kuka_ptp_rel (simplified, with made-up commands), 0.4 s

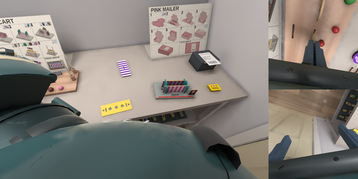R joints 151 70 -117 113 -60 111 -119, 331 -335 1143, 0 0 -100, 30 95 0, 110. L joints 85 118 -99 70 -83 78 -96, 103 747 873, 1 1 -100, -74 -67 -1, 3. Torso joints 358. Base. Head 31 53. Camera 93 38 1278, 52 31 -80, 51 -86 0

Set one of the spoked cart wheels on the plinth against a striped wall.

R: PTP_REL {A1 -0.24, A2 0.19, A3 -0.17, A4 0.43, A5 -0.27, A6 -0.37, A7 0.11}
L: PTP_REL {A1 -1.21, A2 3.11, A3 8.65, A4 14.73, A5 -3.17, A6 7.09, A7 11.61}
L: GRIP(0.0)
SET_torso({t1 3.3})
